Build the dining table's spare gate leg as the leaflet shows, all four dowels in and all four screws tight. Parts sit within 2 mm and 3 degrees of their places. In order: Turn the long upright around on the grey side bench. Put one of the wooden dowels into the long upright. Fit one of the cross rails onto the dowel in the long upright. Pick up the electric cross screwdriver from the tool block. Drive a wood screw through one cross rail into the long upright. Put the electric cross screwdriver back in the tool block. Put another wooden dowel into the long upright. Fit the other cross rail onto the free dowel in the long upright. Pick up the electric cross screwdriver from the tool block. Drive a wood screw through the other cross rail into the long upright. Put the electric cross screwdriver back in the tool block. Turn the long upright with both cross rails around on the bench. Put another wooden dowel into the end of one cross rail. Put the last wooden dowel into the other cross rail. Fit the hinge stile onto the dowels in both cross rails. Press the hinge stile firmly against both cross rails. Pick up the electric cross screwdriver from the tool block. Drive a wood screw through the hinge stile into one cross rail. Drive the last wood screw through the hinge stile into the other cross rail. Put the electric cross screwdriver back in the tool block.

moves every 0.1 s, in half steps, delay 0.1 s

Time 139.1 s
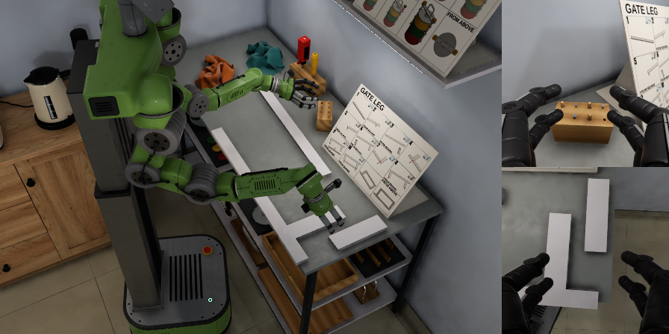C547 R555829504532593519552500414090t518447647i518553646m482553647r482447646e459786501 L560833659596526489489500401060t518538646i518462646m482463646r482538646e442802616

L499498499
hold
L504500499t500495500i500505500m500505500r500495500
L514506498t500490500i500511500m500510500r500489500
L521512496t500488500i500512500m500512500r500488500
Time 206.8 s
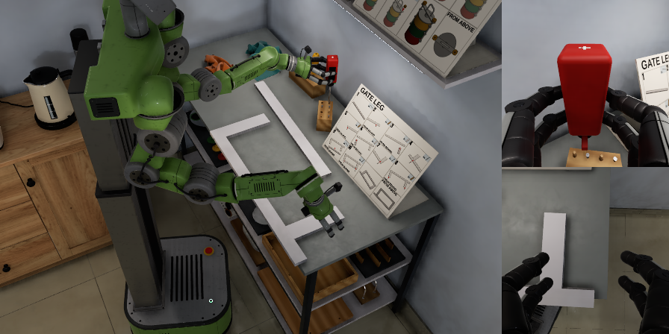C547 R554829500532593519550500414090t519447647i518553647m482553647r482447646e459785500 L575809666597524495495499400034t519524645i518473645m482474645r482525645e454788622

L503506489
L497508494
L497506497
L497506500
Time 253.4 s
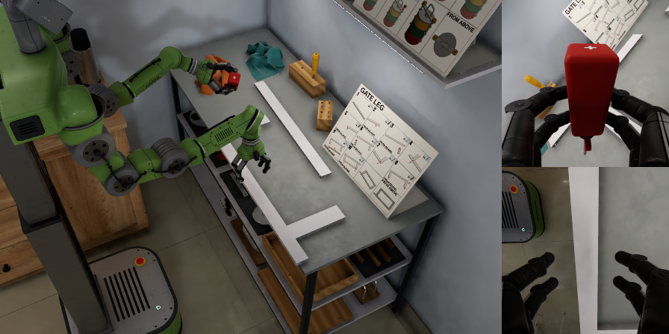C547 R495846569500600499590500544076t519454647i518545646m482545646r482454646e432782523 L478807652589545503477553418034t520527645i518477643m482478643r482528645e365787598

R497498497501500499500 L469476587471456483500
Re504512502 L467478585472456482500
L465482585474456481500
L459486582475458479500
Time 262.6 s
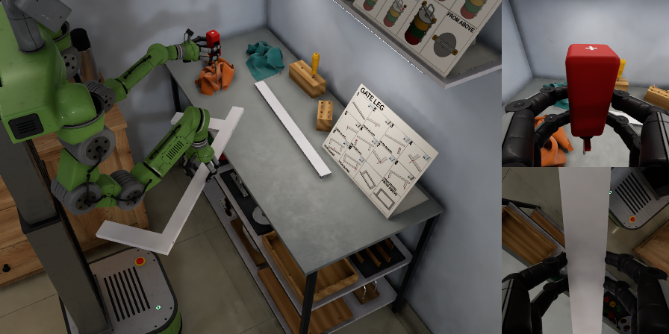C547 R453833554501600500403501524038t519474644i518528645m482528645r482474645e400795503 L458800698580525554556500417034t518527645i518477643m482477643r482528645e361785602

R497496497501432501500
R499496499500434503500
R500496497500444503500
R499496499500458503500
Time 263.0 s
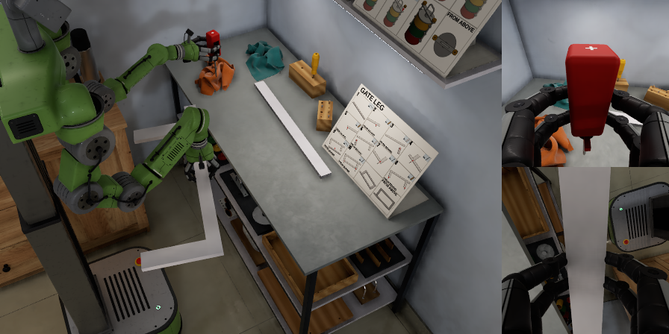C547 R453833554500600500405500469038t519474644i518528645m482528645r482474645e401798503 L458800698580525554556500417034t518527645i518477643m482477643r482528645e361785602

R497496497500478503500 Li499556454m499555452r499439455
Re490456493
R499496496499500501500
Re490456493
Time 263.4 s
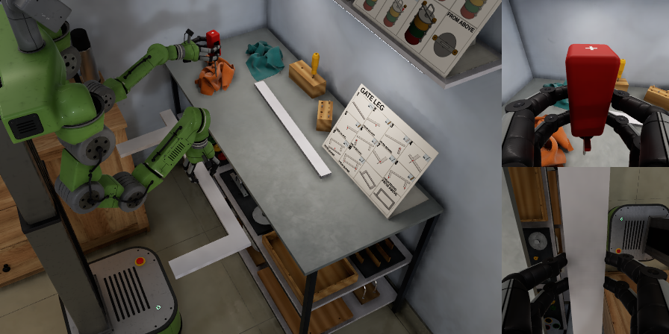C547 R453833554500600500410500456038t519474644i518528645m482528645r482474645e401798503 L458800698580525554556500417034t518527645i518477643m482478643r482528645e361785602

hold
R499498499
hold
B505500496
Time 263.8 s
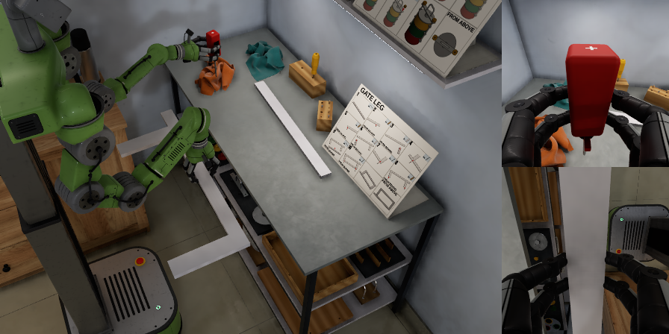C547 R453833554500600500410500456038t519474644i518528645m482528645r482474645e401798504 L458800698580525554556500417034t518527645i518477643m482478643r482528645e361785602

B513501490
B524502482
B533503475
Rt500545474i500438449m500439450r500559455 B541503469
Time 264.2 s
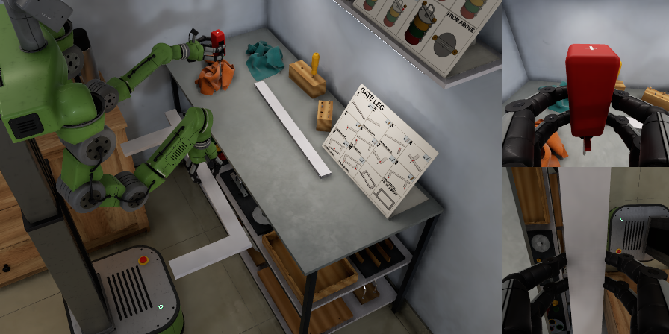C547 R459832553501600500409501459038t519474644i518528645m482528645r482474645e407798506 L469799697582524551553500415034t518527645i518477643m482478643r482528645e372785606

B547503464
B553503460
B556503457
B557502456
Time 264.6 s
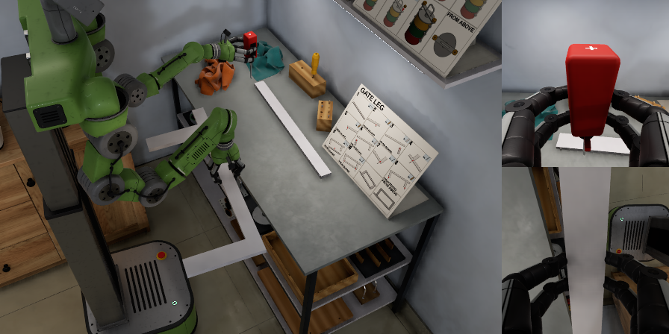C547 R477833552500600500405500468038t519474644i518528645m482528645r482474645e419798508 L500800694587525544545500411034t518527645i518477643m482478643r482528645e392785611

B557502456
B555503458
B552503460
B546503464
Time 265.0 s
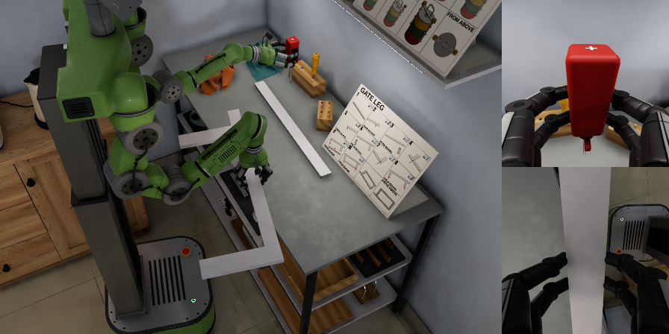C547 R503833545500600500402500481038t519474644i518528645m482528645r482474645e441798511 L546800683592525531532501405034t518527645i518477643m482478643r482528645e430785616

B539502470
B530502477
B521502484
B512501491
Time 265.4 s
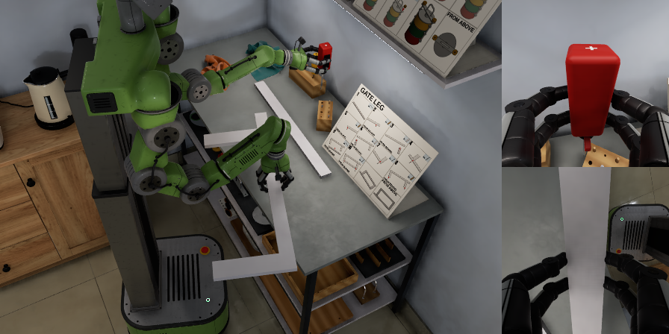C547 R516833540500600500401500489038t519474644i518528645m482528645r482474645e449798511 L570800674594525524525500403034t518527645i518477643m482478643r482528645e445785616

hold
hold
hold
hold
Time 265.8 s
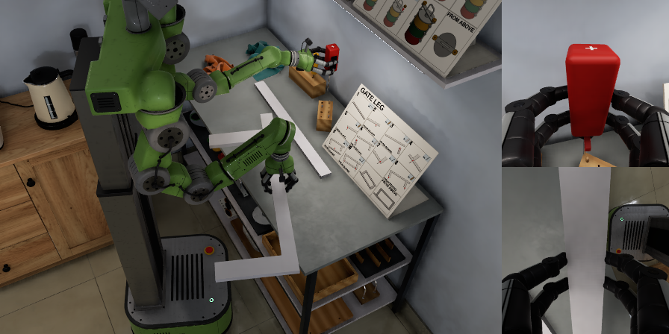C547 R518833539500600500400500490038t519474644i518528645m482528645r482474645e452798511 L574800672594525522523500403034t518527645i518477643m482478643r482528645e450785616

hold
hold
hold
Li499556454m499555452r499438455
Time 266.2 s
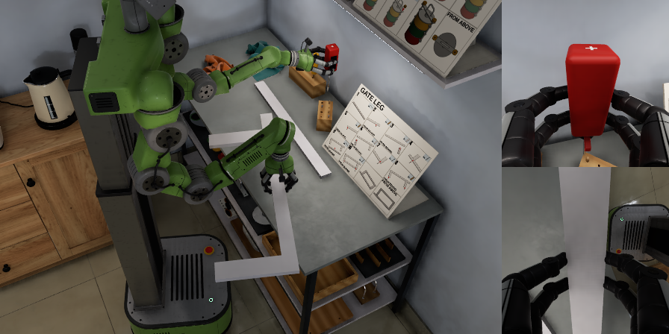C547 R519833539500600500400500490038t519474644i518528645m482528645r482474645e452798511 L575800672594525522523500403034t518527645i518477643m482478643r482528645e450785617

Li499556454m499555452r499438455
Li499556454m499555452r499438455
R499496501 Li499556454m499555452r499438455
R508504514500496503500t499544475i500439448r500559456 Li499556454m499555452r499438455
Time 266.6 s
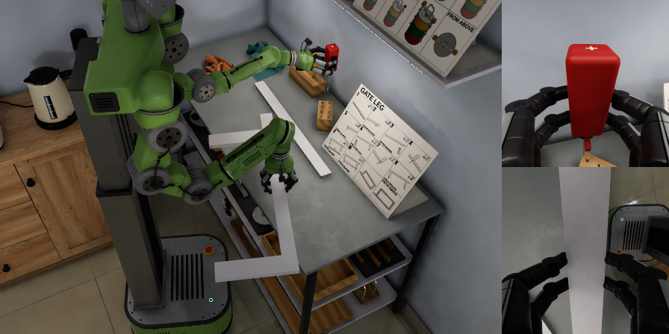C547 R518833539500600500400500490038t519474644i518528645m482528645r482474645e452798511 L574800672594525522523500403034t518527645i518477643m482478643r482528645e450785616

R519514532500492503500e524502514 Li499556454m499555452r499438455
R529526549501488501500e533502524 Li499556454m499555452r499438455e501500501
R533532562501484501500 Li499556454m499555452r499438455
R537534569500482500500 Li499556454m499555452r499438455
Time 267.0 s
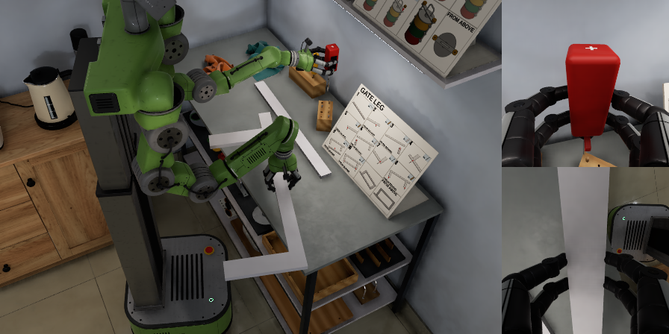C547 R522837545500600500401500485038t518474644i518528645m482528645r482474645e456799514 L574800672594525522523500403034t518527645i518477643m482478643r482528645e450785616

R539534571500482500500 Li499556454m499555452r499438455
R539536571501482501500 Li499556454m499555452r499438455
R540534572501482501500 Li499556454m499555452r499438455
R540534572501482499500 Li499556454m499555452r499438455
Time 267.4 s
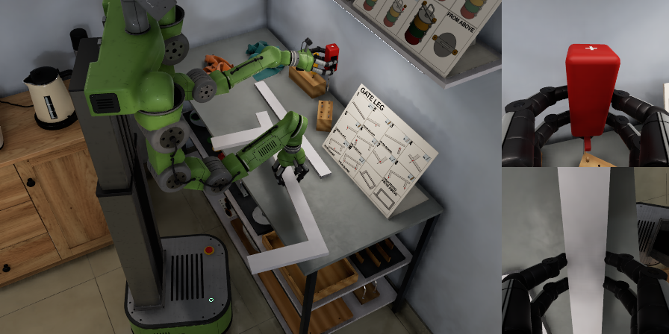C547 R532846562499600499404499471038t518474644i518528645m482528645r482474645e469799524 L574800672594525523523500403034t518527645i518477643m482478643r482528645e450785616

R540534569501484499500 Li499556454m499555452r499438455
R537536564501484499500 Li499556454m499555452r499438455
R532534558503486500500 Lt501453473i499556454m499555452r499438456
R523532542503490500500 Li499556454m499555452r499438456
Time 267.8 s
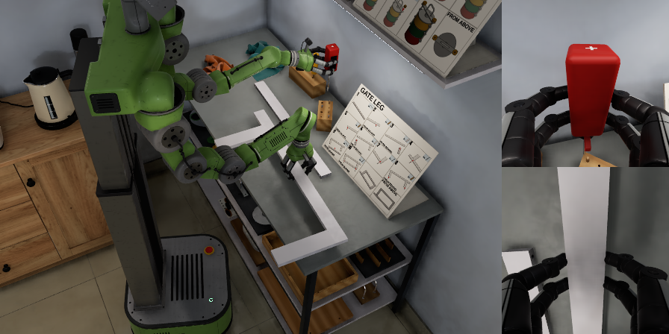C547 R540855577499600499408499460038t518474644i518528645m482528645r482474645e478795534 L574800672594525523523500403034t518527645i518477643m482478643r482528645e450785616

R513528526501492499500 Li499556454m499555452r499438455
R504526510 Lt499453473i499556454m499555452r499438455
R499520501
R497514497
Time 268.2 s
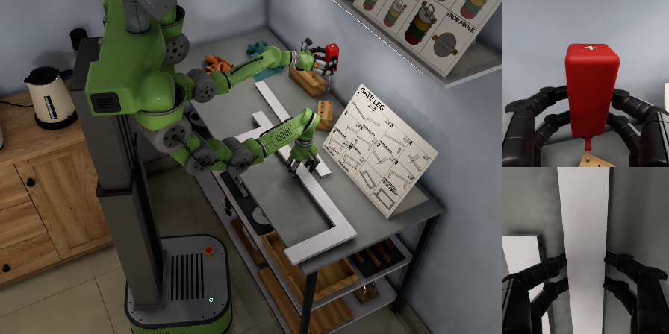C547 R543861582500600500410500456038t518474644i518528645m482528645r482474645e481794536 L574800672594525522523500403034t519527645i518477643m482478642r482528645e450785616

R499506499
R497502497
hold
hold
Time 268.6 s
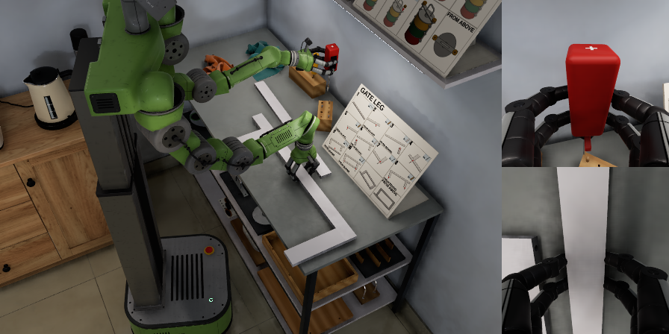C547 R543864582499600500410499456038t518474644i518527645m482527645r482473645e481794537 L574800672594525522523500403034t518527645i518477643m482478642r482528645e450785616

hold
R497500497t500536483i500448466m500448467r500550471
Rt500513496i500478493m500479493r500520494
Rt500499500i500500501m500500501r500501500
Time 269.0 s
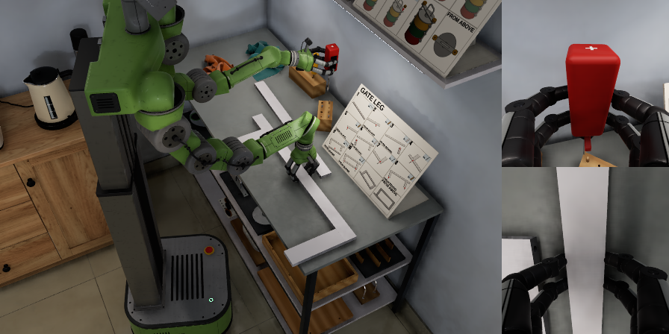C547 R543865582499600500410499456038t518473645i518527645m482527645r482473646e481794537 L574800672594525522523500403034t518527645i518477643m482478642r482528645e450785616

Ri500501500m500501500r500500499
Rt500499500i500502500m500501500r500500499 Li499556454m499555452r499438455
Rt500499500i500501500m500501500r500499500 Li499556454m499555452r499438455
Rt500495500i500505500m500505500r500494500 Li499556454m499555452r499438455
Rt500491500i500508500m500509500r500491500 Li499556454m499555452r499438455
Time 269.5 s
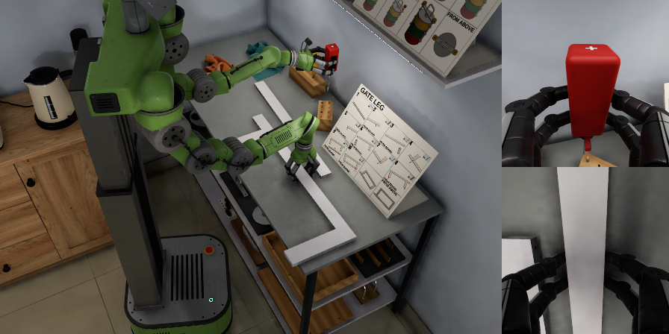C547 R543865582499600500410499456046t518469645i518531646m482531646r482469646e481794536 L574800672594525522523500403034t518527645i518477643m482478642r482528645e450785616

Rt500493501r500492500 Li499556454m499555452r499438455
Ri500505501m500505501r500495501 L497496497i499556454m499555452r499438455
Ri500502501r500498501 Li499556454m499555452r499438455
Li499556454m499555452r499438455
R499496499 Li499556454m499555452r499438455
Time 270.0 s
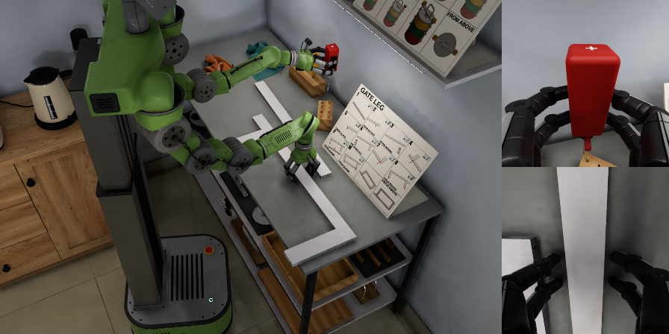C547 R543865582499600500410499456061t518462646i518539647m482539647r482461646e481794536 L574800672594525522523500403034t518527645i518477643m482478642r482528645e450785616

R499484499 Li499556454m499555452r499438455
R499470499t500497501i500503500m500502500r500498500 Li499556454m499555452r499438455
R497454497t500491501i500508500m500508500r500492500 Li499556454m499555452r499438455
R497440497t500487500i500513500m500513500r500487500 Li499556454m499555452r499438455
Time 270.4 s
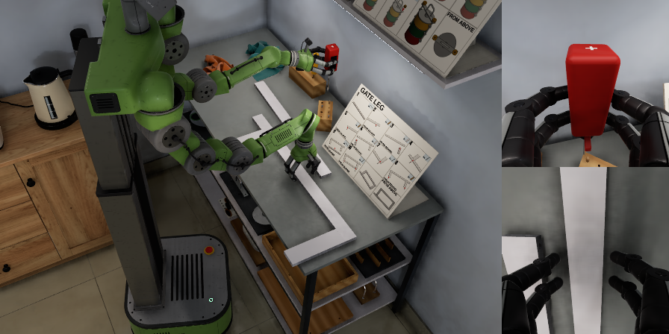C547 R543859582500600500410500456067t518459647i518541647m482541647r482459647e481793536 L574800672594525522523500403034t518527645i518477643m482478642r482528645e450785616

R497428497 Li499556454m499555452r499438455
R499424499500500500500 Li499556454m499555452r499438455
R499432499 Li499556454m499555452r499438455
R499444499 Li499556454m499555452r499438455
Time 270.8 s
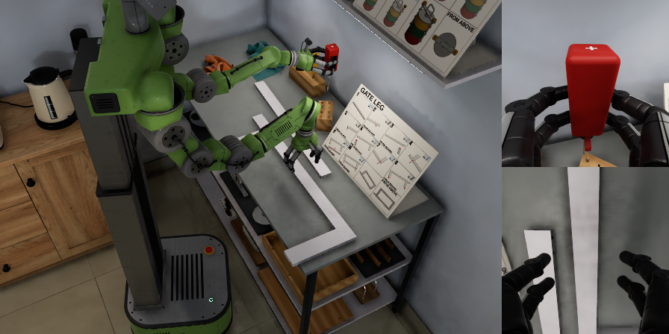C547 R543846582500600500410501456087t518449646i518551647m482551647r482449647e481792536 L574800672594525522523500403034t518527645i518477643m482478642r482528645e450785616

R497468497 Li499556454m499555452r499438455
Li499556454m499555452r499438455
Li499556454m499555452r499438455
Li499556454m499555452r499438455
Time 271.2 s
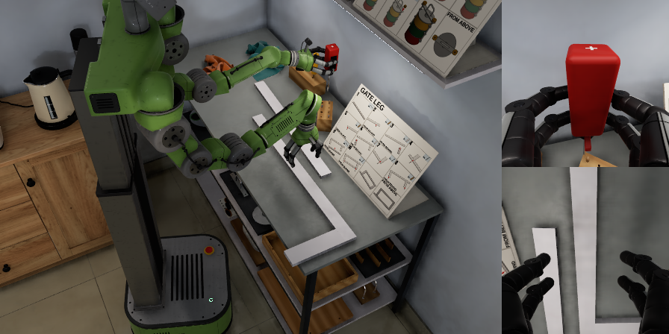C547 R543841582500600500410500456087t518449646i518552647m482552647r482448647e481789537 L574800672594525522523500403034t518527645i518477643m482478642r482528645e450785616

Li499556454m499555452r499438455
Li499556454m499555452r499438455
R497500497 Li499556454m499555452r499438455
Li499556454m499555452r499438455
R497500497 Li499556454m499555452r499438455
Li499556454m499555452r499438455
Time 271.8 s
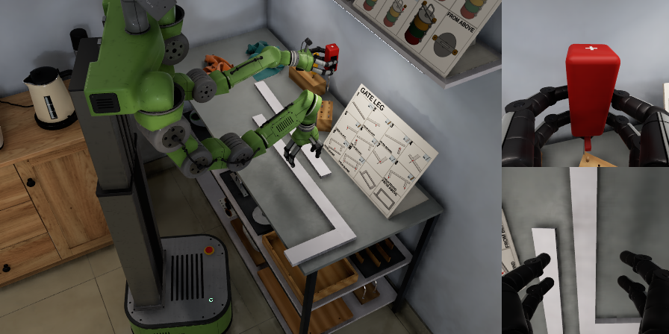C547 R543841582500600500410500456087t518449646i518552647m482552647r482448647e481789537 L574800672594525522523500403034t518527645i518477643m482478642r482528645e450785616

Li499556454m499555452r499438455
Li499556454m499555452r499438455
R499498493501508499500t500498500i500501500m500501500r500499500 L491496508500498500500i499556454m499555452r499438455
R500496486501522499500 L479498528500496500500i499556454m499555452r499438455
R504494475503536500500 L467502550500492500500i499556454m499555452r499438455
R505492468504550499500i500501500r500499500 L455504569500488500500i499556454m499555452r499438455
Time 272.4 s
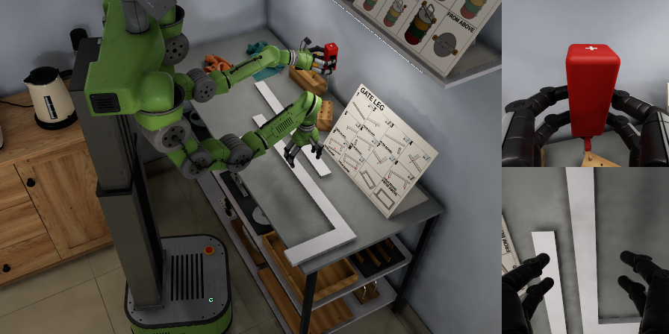C547 R544841580500600501406500466089t518447646i518552647m482552647r482448647e481790535 L572800676594525524525500403034t518527645i518477643m482478642r482528645e449786617

R507494463504558499500 L446504580501486499500i499556454m499555452r499438455
R508492462506562500500 L441504583501484499500i499556454m499555452r499438455
R508492459504562502500 L436506584500484500500i499556454m499555452r498438455
R508494459504562502500 L432504583500484500500i499556454m499555452r498438455
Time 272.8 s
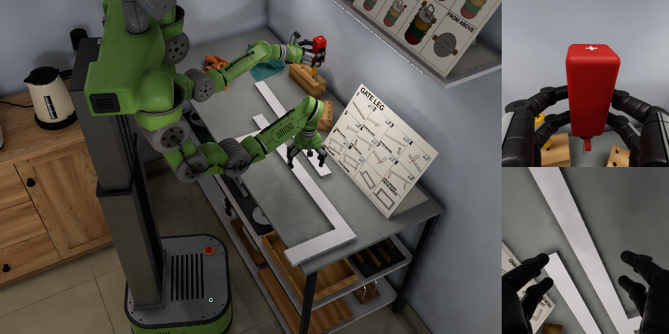C547 R546840573502600504400501507090t518447646i518553647m482552647r482447647e480791530 L561802694591524534535501406034t518527645i518477643m482478642r482528645e446787620

R508494459504564502500 L429506580500484500500i499556454m499555452r498438455
R507494458507564502500 L427508577500484500500i499556454m499555452r498438455
R507492458507564502500 L439506573501486499500i499556454m499555452r498438455
R506492459506562503500 L461508567501488499500i499556453m499555452r498438455
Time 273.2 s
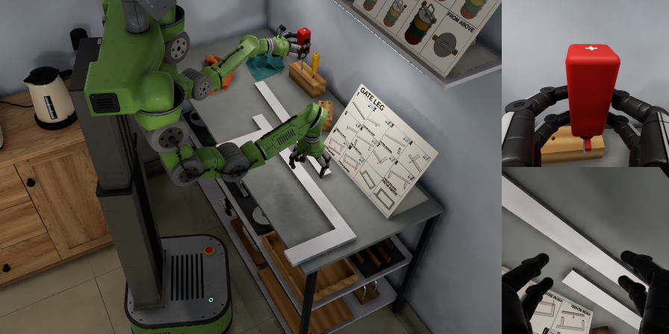C547 R548839566503600507411499546090t518447646i518553647m482552647r482447647e479791526 L548804709587525542543500410034t518527645i518477643m482478642r482528645e444788622

R507492461506562503500 L494506558500490500500i499556453m499555452r498438455
R507494461506564503500 L524510549i499556454m499555452r498438455
R507494461507564502500 L542510540501496501500i499556454m499555452r498438455
R507494458506562503500 L547512530i499556453m499555452r498438455
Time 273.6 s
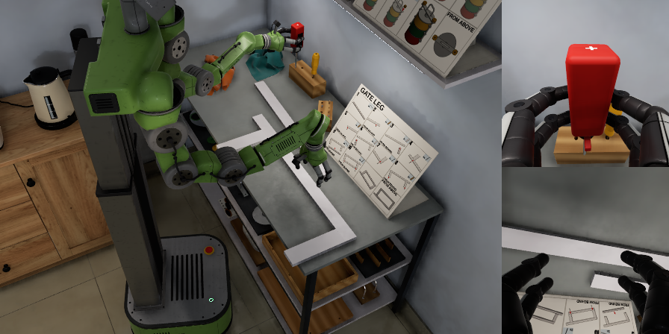C547 R550837558505599510441495581090t518447646i518553647m482552647r482447647e477791522 L546806722585524547549500413034t518527645i518477643m482478642r482528645e447788630

R504494458507562504500 L540512520i499556453m499555452r498438455
R504492458508562503500 L529508511i499556453m499555452r498438455
R503492459508562503500 L517506503i499556453m499555452r498438455
R503492459510562505500 Li499556453m499555452r498438455
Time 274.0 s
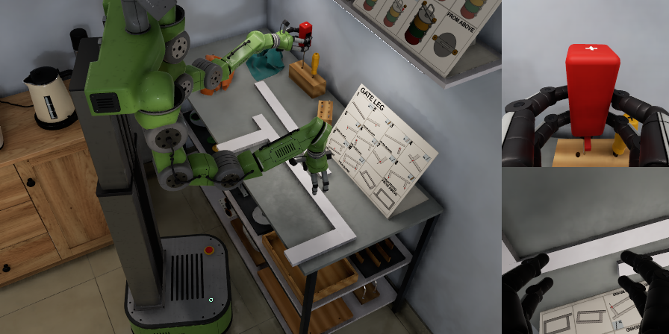C547 R551836550507599512484489598090t518447646i518553647m482552647r482447647e475790517 L554810728584524548550501413034t518527645i518477643m482478642r482528645e454787637

R503494459510564505500 L500498497i499556453m499555452r498438455
R503494459510562505500 Li499556453m499555452r498438455
R503494459508562506500 Li499556453m499555452r498438455
R503492459510562505500 Li499556453m499555452r498438455
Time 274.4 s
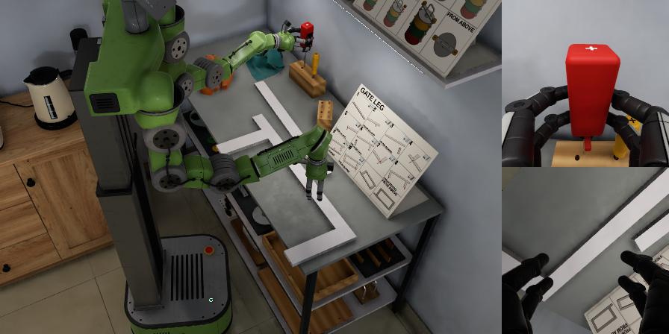C547 R553835541511598515534482592090t518447646i518553647m482552647r482447647e472789513 L555811729584524548550501413034t518527645i518477643m482478642r482528645e455787637

R503492459510562505500 Li499556453m499555452r498438455
R501494458511562506500 Li499556453m499555452r498438455
R501494458511562506500 Li499556453m499555452r498438455
R500494459513562505500 Li499556453m499555452r498438455
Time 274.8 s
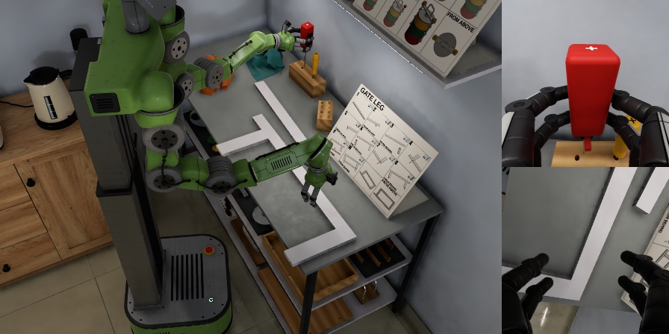C547 R554834534513598517568478570090t518447646i518553647m482552647r482447647e471789510 L555811729584524548550501413034t518527645i518477643m482478642r482528645e455787637

R501492460513562505500 Li499556453m499555452r498438455
R501492460513562505500 Li499556453m499555452r498438455
R500494459513562505500 Li499556453m499555452r498438455
R500494459514560506500 Li499556453m499555452r498438455
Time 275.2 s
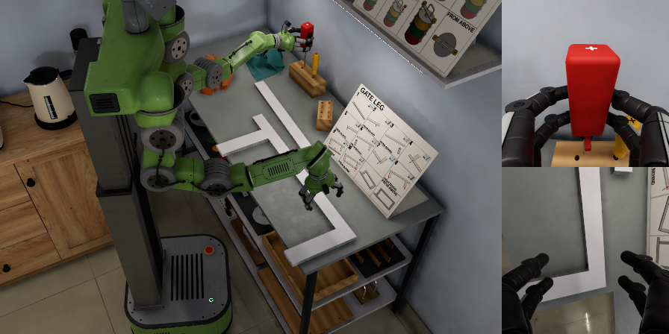C547 R555833526518597519592477531090t518447646i518553647m482552647r482447647e468788507 L555810729584524548550501413034t518527645i518477643m482478642r482528645e455787637

R500494459514560506500 Li499556453m499555452r498438455
R499494460514560506500 Li499556453m499555452r498438455
R499494460515562505500 Li499556453m499555452r498438455
R499494460517562506500 Li498556453m499555452r498438455
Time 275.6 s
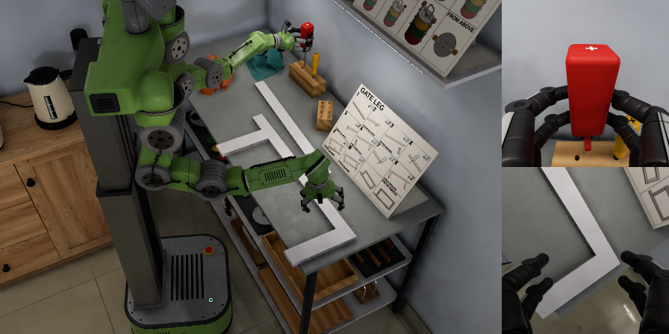C547 R555832518522596520597481485090t518447646i518553647m482552647r482447647e465787504 L555810729584524548550501413034t518527645i518477643m482478642r482528645e455787637

R500492459517560506500 Li498556453m499555452r498438455
R497494459517560506500 Li498556453m499555452r498438455
R499494460517558503500 Li498556453m499555452r498438455
R497494462517558503500 Li498556453m499555452r498438455
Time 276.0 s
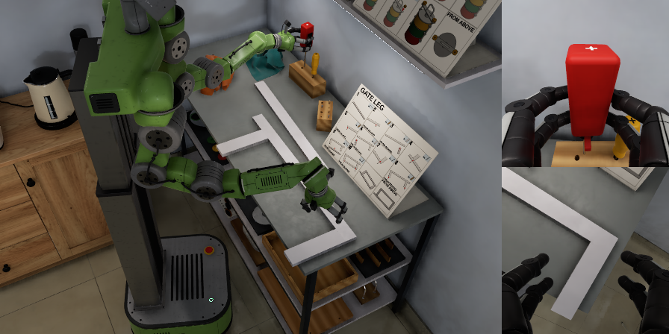C547 R555830509527594521578491438090t518447646i518553647m482552647r482447647e462785502 L555810729584524548550501413034t518527645i518477643m482478642r482528645e455787637

R498494466515552505500 Li498556453m499555452r498438455
R498496472511542503500 Li498556453m499555452r498438455
R498496480507528502500 Li498556453m499555452r498438455
Li498556453m499555452r498438455
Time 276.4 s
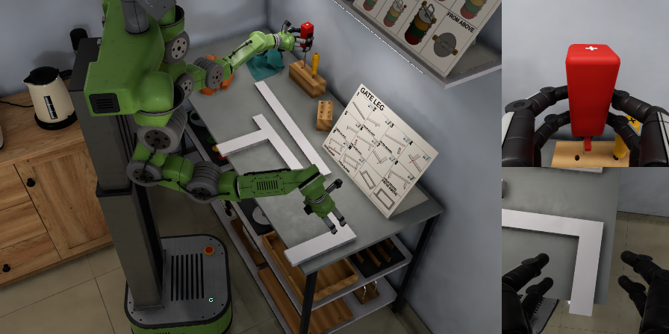C547 R556829502532593520552500415090t518447646i518553647m482552647r482447647e460784501 L555810729584524548550501413034t518527645i518477643m482478642r482528645e455787638

Li498556453m499555452r498438455
Li498556453m499555452r498438455
Li498556453m498555452r498438455
L494496500i498556453m498555452r498438455
L490498507i498556453m498555452r498438455
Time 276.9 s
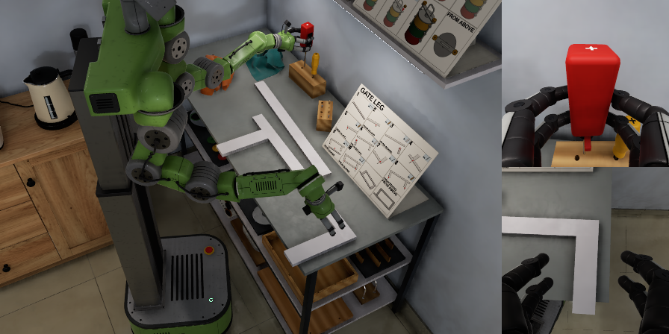C547 R556829502532593519550501414090t518447646i518553647m482552647r482447647e460784501 L555811729584524548550501413034t518527645i518477643m482478642r482528645e455787638

L487500512500498497500i498556453m498555452r498438455
L485502514i498556453m498555452r498438455
L487506509500498500500i498556453m498555452r498438455
L493504504i498556453m498555452r498438455
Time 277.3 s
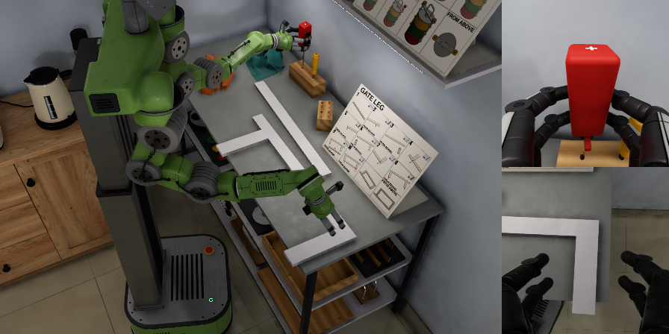C547 R556829502532593519550501414090t518447646i518553647m482552647r482447647e460784501 L553811732584524549550500414034t518527645i518477643m482478642r482528645e455788639

L499508499i498556453m498555452r498438455
L499512496t501453473i498556453m498555452r498438455
L497516497i498556453m498555452r498438455
L497522497t500453473i498556453m498555452r498438455
